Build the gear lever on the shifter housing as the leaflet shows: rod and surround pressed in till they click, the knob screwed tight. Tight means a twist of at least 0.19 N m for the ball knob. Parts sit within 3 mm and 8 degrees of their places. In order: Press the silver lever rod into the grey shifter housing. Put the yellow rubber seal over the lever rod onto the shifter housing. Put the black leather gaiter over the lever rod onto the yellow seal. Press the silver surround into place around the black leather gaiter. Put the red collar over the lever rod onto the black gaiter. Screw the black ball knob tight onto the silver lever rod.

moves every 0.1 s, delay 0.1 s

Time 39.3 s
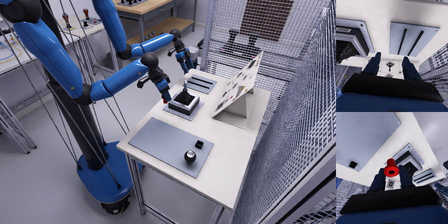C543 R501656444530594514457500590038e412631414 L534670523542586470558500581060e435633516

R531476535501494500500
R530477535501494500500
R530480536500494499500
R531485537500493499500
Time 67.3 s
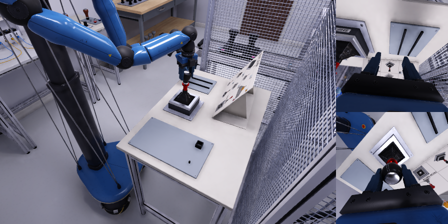C543 R523649470501600501595499531052e451602437 L534670523542586470558500581060e435633516

R500500500500554501500
R499500500500554500500
R499500500500554500500
R500500500500550501500
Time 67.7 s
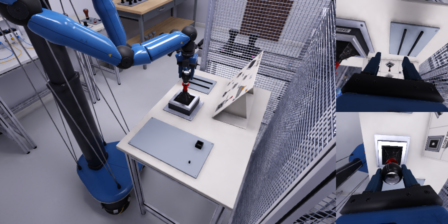C543 R523649470501600500587499451052e451602437 L534670523542586470558500581060e435633516

R500500500500531501500
R499500500500511500500
hold
R500500500
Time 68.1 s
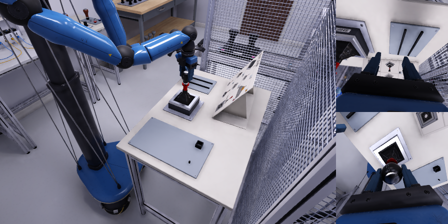C543 R523649470501600499563499422052e451601437 L534670523542586470558500581060e435633516

R500500500501500500514
R500500500501500500510
hold
hold
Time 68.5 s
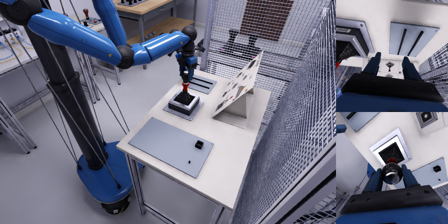C543 R523649470501600500563500422065e451601437 L534670523542586470558500581060e435633516

R500499500500496500500
R500499500500477500500
R499500501500457500500
R499500500500448500500
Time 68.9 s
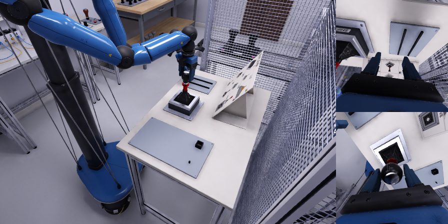C543 R523649470501600500580500440062e451601437 L534670523542586470558500581060e435633516

R499500500500446500500
R500500500500446500500
R500500500500446500500
R500499500500446500500
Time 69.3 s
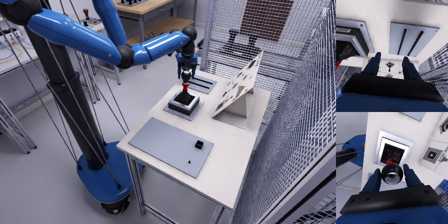C543 R523649470500600500599499517062e451601437 L534670523542586470558500581060e435633516

R500499500500447500500
R500500500500446500500
R500500500500446500500
R500499500500446500500
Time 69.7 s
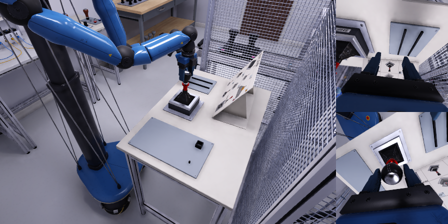C543 R523649470500600501555499584062e451601437 L534670523542586470558500581060e435633516

R499499500500446500500
R499500500500446500500
R500500500500447500500
R500500500500447500500
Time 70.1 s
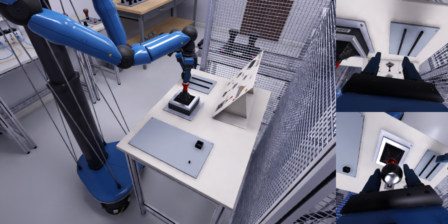C543 R523649470500600501486499599062e451601437 L534670523542586470558500581060e435633516

R500500500500446500500
R499500500500446500500
R500499500500446500500
R500499500500446500500
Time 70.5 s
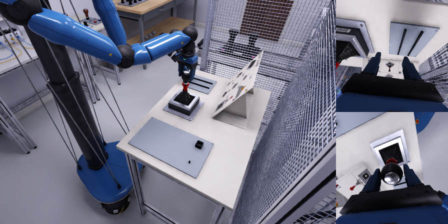C543 R523649471499600500418499557062e451601437 L534670523542586470558500581060e435633516

R500499500500446500500
R499500499500446500500
R499500500500446499500
R500500500500446499500
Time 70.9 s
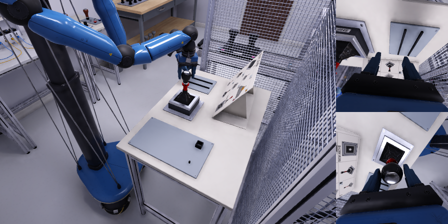C543 R523649470499600500405499469062e451601437 L534670523542586470558500581060e435633516

R500500500500450500500
R500500500500469500500
hold
R500499500500499500500
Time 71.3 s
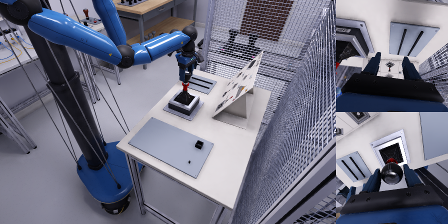C543 R523649470500600500438500422062e451601437 L534670523542586470558500581060e435633516

hold
R500500499500500500480
hold
R499500500
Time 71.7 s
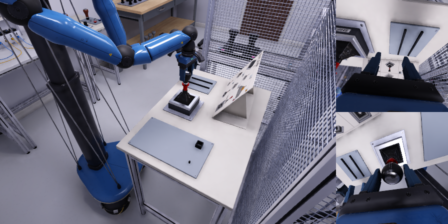C543 R523649470500600500438500422062e451601437 L534670523542586470558500581060e435633516

hold
hold
hold
R499499500500504500500
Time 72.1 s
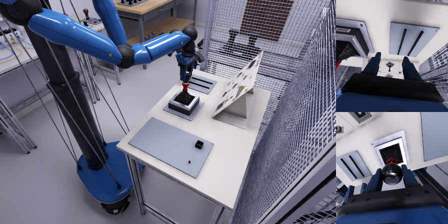C543 R523649470500600500438500422053e451601437 L534670523542586470558500581060e435633516

R499499500500523500500
R499499500500543500500
R499499500500552500500
R499499500500554500500
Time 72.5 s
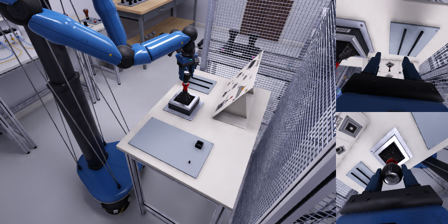C543 R523649470500600500406500465053e451601437 L534670523542586470558500581060e435633516

R500499501500554500500
R500499501500554500500
R500499500500554500500
R500499500500554500500
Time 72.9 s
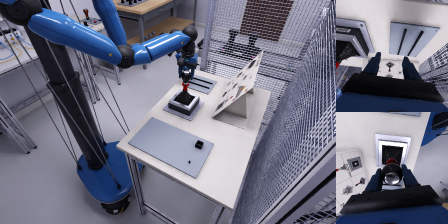C543 R523649470500600500411500545053e451601437 L534670523542586470558500581060e435633516

R500499500500554500500
R500499500500554500500
R500499500500554500500
R500499500500554500500
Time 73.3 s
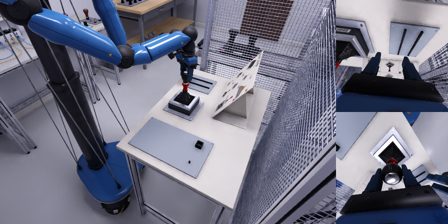C543 R523649470500600500462500593053e451601437 L534670523542586470558500581060e435633516

R500499500500554500500
R500499500500554500500
R500499500500554500500
R500499500500554500500
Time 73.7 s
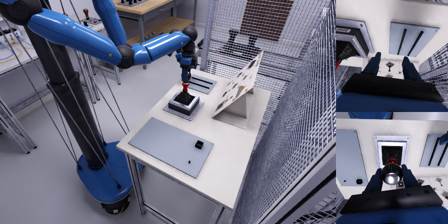C543 R523649470500600501551500586053e451601437 L534670523542586470558500581060e435633516

R500499500500554500500
R500499500500554500500
R500499500500554500500
R500499500500553500500
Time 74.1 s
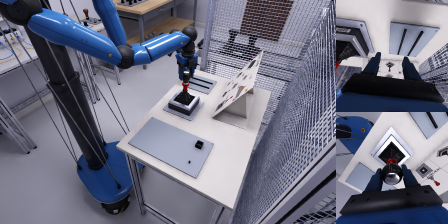C543 R523649470500600500595500531053e451601437 L534670523542586470558500581060e435633516

R500499500500554500500
R500499500500554500500
R499499500500554500500
R499499500500550500500
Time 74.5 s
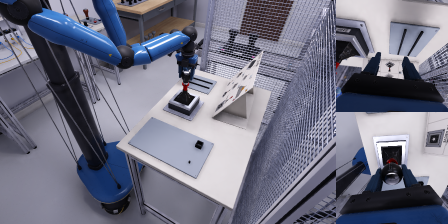C543 R523649470501600500582500443053e451601437 L534670523542586470558500581060e435633516

R499499500500531500500
R499499500500511500500
hold
hold
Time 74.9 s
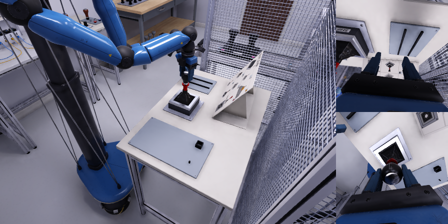C543 R523649470501600500563499422053e451601437 L534670523542586470558500581060e435633516

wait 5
R499499500500500500514
R499499500500500500509
hold
hold
hold
R499499500
R500499500500488500500
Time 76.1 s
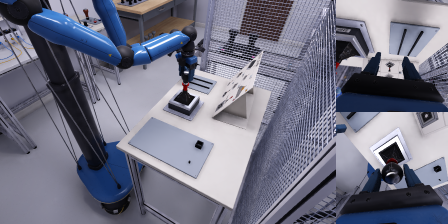C543 R523649470501600500563499422062e451601437 L534670523542586470558500581060e435633516

R500500500500466500500
R500500500500451500500
R500500500500446500500
R500500500500446500500
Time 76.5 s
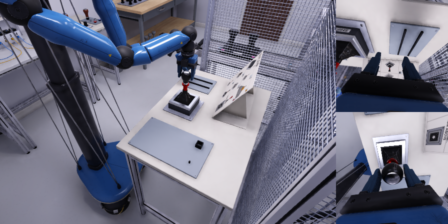C543 R523649471501600500597499476062e451602437 L534670523542586470558500581060e435633516

R499499500500447500500
R499499500500446500500
R500500500500446500500
R500500500500446500500
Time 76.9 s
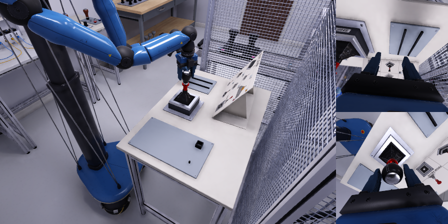C543 R523649471500600501584499555062e451602437 L534670523542586470558500581060e435633516

R500500500500446500500
R500500500500446500500
R500499500500446500500
R499499500500446500500
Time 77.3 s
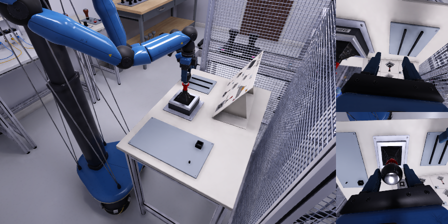C543 R523649471500600501517499599062e451601437 L534670523542586470558500581060e435633516

R499500499500447500500
R500500499500446500500
R500500500500446500500
R500499500500446500500
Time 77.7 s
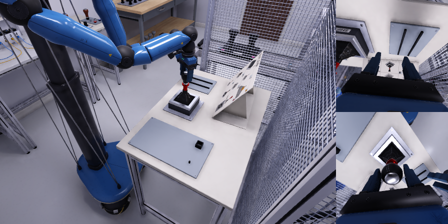C543 R523649470499600501440499580062e451601437 L534670523542586470558500581060e435633516

R499499500500446500500
R500500500500446499500
R500500500500446499500
R499500500500447500500
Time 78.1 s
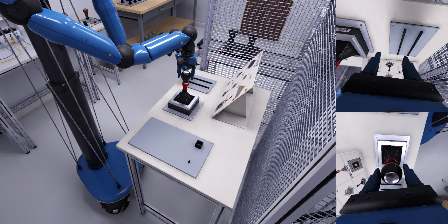C543 R523649470500600500402500520062e451601437 L534670523542586470558500581060e435633516

R499499500500446500500
R500499500500446500500
R500500500500446500500
R500500500500459500500
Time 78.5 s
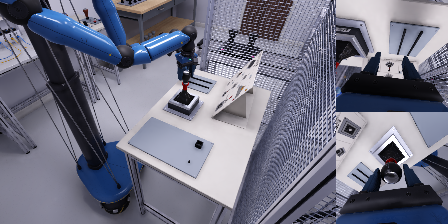C543 R523649470500600500425500434062e451601437 L534670523542586470558500581060e435633516

R500500500500481500500
R500499500500495500500
hold
hold
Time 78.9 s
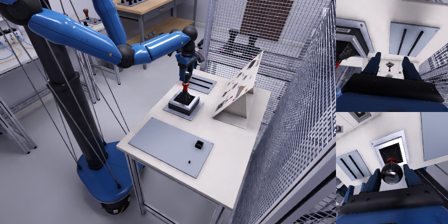C543 R523649470499600500438499422062e451601437 L534670523542586470558500581060e435633516

R500500500500500499480
hold
hold
hold
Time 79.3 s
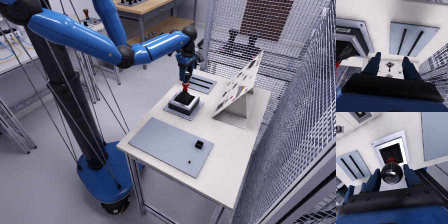C543 R523649470500600500438500422062e451601437 L534670523542586470558500581060e435633516

hold
hold
R499500500500512500500
R499500500500533500500
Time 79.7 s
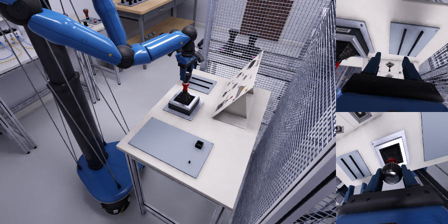C543 R523649470500600500432500426051e451601437 L534670523542586470558500581060e435633516

R500500500500547501500
R499500500500551501500
R499500500500552500500
R499500500500552501500
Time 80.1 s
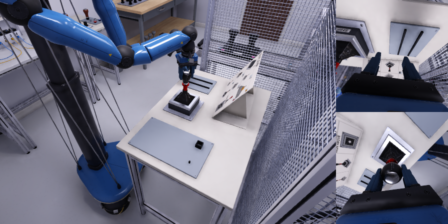C543 R523649471500600500402500482051e451601437 L534670523542586470558500581060e435633516

R499500500500552501500
R499500500500552500500
R499500500500552500500
R499500500500552500500
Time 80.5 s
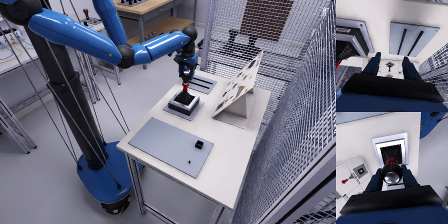C543 R523649470500600500424500565051e451601437 L534670523542586470558500581060e435633516

R499500500500552500500
R499500500500551500500
R499500500500551500500
R499500500500552500500
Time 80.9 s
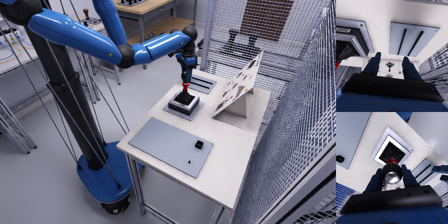C543 R523649470500600500492500600051e451601437 L534670523542586470558500581060e435633516

R499500500500552500500
R499500500500552500500
R499500501500552500500
R499500501500552500500
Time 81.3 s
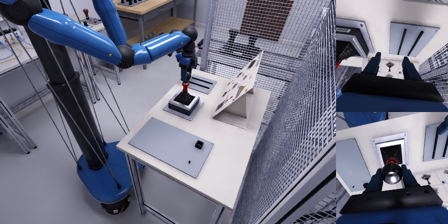C543 R523649470500600500566500575051e451601437 L534670523542586470558500581060e435633516

R499500501500551500500
R499500501500551500500
R499500501500552500500
R499500501500552500500
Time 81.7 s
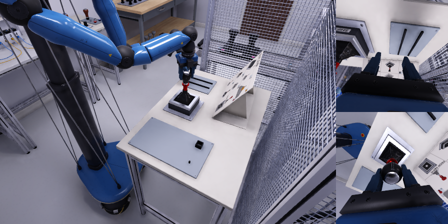C543 R523649470500600500600500507051e451601437 L534670523542586470558500581060e435633516

R499500501500552500500
R499500501500552500500
R499500501500546500500
R500500501500536500500
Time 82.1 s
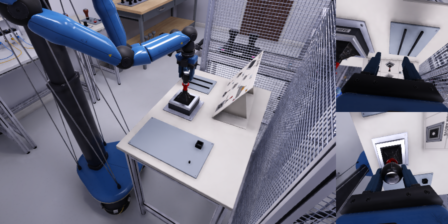C543 R523649471501600500579500439054e451601437 L534670523542586470558500581060e435633516

R499500500500526500500
R498500500500514500500
hold
hold
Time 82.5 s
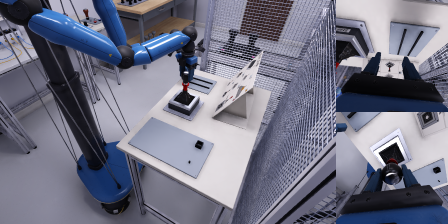C543 R523649471501600500564500423052e451601437 L534670523542586470558500581060e435633516

hold
R499500500500502500532
hold
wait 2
R499499500
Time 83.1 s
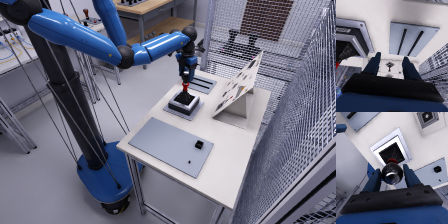C543 R523649470500600500563500422068e451601437 L534670523542586470558500581060e435633516

hold
hold
hold
R498498498501500499500
R493493494503500496500
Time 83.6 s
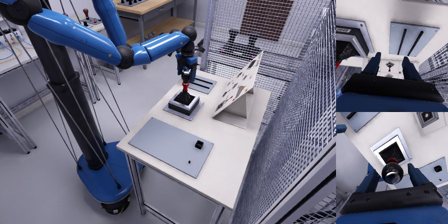C543 R523649471501600500563500422084e450602436 L534670523542586470558500581060e435633516

R487489489506500492500
R482485486508500489500
R480483484510499488500
R479482483510499488500
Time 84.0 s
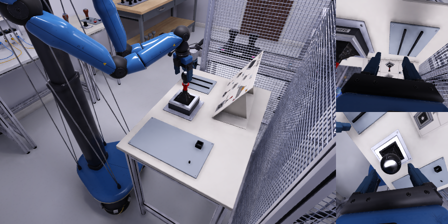C543 R518645467512599508562499422084e442612431 L534670523542586470558500581060e435633516

R479482483510500488500
R480482484510500488500
R483485486508500490500
R487488489506500493500
